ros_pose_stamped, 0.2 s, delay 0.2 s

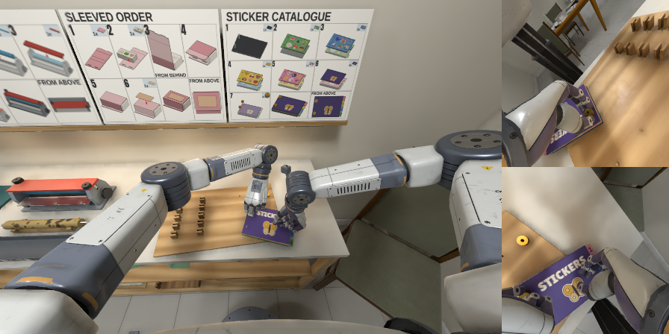R 405 -118 50, -7 56 -83, 11 -82 -56, 13, tips 15 33 124, 24 61 125, 6 61 125, -10 40 66, -21 39 59. L 470 -21 47, -4 1 -100, 95 -32 -4, 12, tips 16 -32 124, 24 -59 125, 6 -58 125, -10 -43 56, -22 -41 51. Base. Head -3 45. Camera 129 -3 622, 70 -3 -71, -4 -100 0
right_pose: {position: {x: 0.4051, y: -0.1178, z: 0.0499}, orientation: {x: -0.953, y: -0.064, z: 0.018, w: 0.295}}
right_gripper: {position: 0.0130}
right_thumb: {thumb_x: 0.0152, thumb_y: 0.0329, thumb_z: 0.1242}
right_index: {index_x: 0.0241, index_y: 0.0613, index_z: 0.1249}
right_middle: {middle_x: 0.0063, middle_y: 0.0605, middle_z: 0.1254}
right_ring: {ring_x: -0.0097, ring_y: 0.0401, ring_z: 0.0659}
right_little: {little_x: -0.0214, little_y: 0.0389, little_z: 0.0594}
left_pose: {position: {x: 0.4697, y: -0.0207, z: 0.0471}, orientation: {x: -0.812, y: -0.583, z: 0.011, w: 0.015}}
left_gripper: {position: 0.0119}
left_thumb: {thumb_x: 0.0156, thumb_y: -0.0317, thumb_z: 0.1244}
left_index: {index_x: 0.0238, index_y: -0.0587, index_z: 0.1250}
left_middle: {middle_x: 0.0061, middle_y: -0.0584, middle_z: 0.1248}
left_ring: {ring_x: -0.0100, ring_y: -0.0430, ring_z: 0.0563}
left_little: {little_x: -0.0218, little_y: -0.0413, little_z: 0.0513}
base: {forward: 0.0000, left: 0.0000, turn_left: 0.000}
head: {pan: -0.044, tilt: 0.794}

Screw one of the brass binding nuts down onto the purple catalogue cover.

right_pose: {position: {x: 0.4043, y: -0.1185, z: 0.0428}, orientation: {x: -0.952, y: -0.062, z: 0.020, w: 0.300}}
right_gripper: {position: 0.0228}
right_thumb: {thumb_x: 0.0152, thumb_y: 0.0330, thumb_z: 0.1242}
right_index: {index_x: 0.0254, index_y: 0.0676, index_z: 0.1266}
right_middle: {middle_x: 0.0073, middle_y: 0.0727, middle_z: 0.1285}
right_ring: {ring_x: -0.0098, ring_y: 0.0401, ring_z: 0.0661}
right_little: {little_x: -0.0212, little_y: 0.0389, little_z: 0.0595}
left_pose: {position: {x: 0.4723, y: -0.0209, z: 0.0464}, orientation: {x: -0.788, y: -0.616, z: 0.014, w: 0.018}}
left_gripper: {position: 0.0234}
left_thumb: {thumb_x: 0.0155, thumb_y: -0.0252, thumb_z: 0.1247}
left_index: {index_x: 0.0241, index_y: -0.0655, index_z: 0.1252}
left_middle: {middle_x: 0.0061, middle_y: -0.0670, middle_z: 0.1251}
left_ring: {ring_x: -0.0100, ring_y: -0.0420, ring_z: 0.0583}
left_little: {little_x: -0.0218, little_y: -0.0413, little_z: 0.0533}
base: {forward: 0.0001, left: 0.0001, turn_left: 0.000}
